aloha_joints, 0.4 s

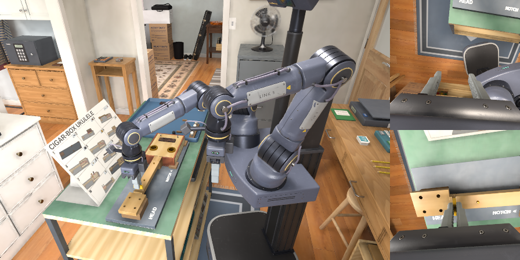R joints -43 78 -29 35 13 80 51, 559 155 946, 0 0 -100, -36 -93 0, 6. L joints 34 -11 26 109 -16 79 -23, 299 326 1117, 0 0 -100, -30 -96 0, 58. Torso joints 522. Base. Camera 436 897 1606, -11 -85 -51, -99 14 -2
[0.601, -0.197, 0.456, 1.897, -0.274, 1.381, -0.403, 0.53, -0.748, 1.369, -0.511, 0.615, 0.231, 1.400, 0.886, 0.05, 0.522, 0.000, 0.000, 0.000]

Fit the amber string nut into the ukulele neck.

[0.601, -0.197, 0.456, 1.898, -0.274, 1.381, -0.403, 0.53, -0.751, 1.380, -0.513, 0.618, 0.226, 1.387, 0.890, 0.00, 0.522, 0.000, 0.000, 0.000]
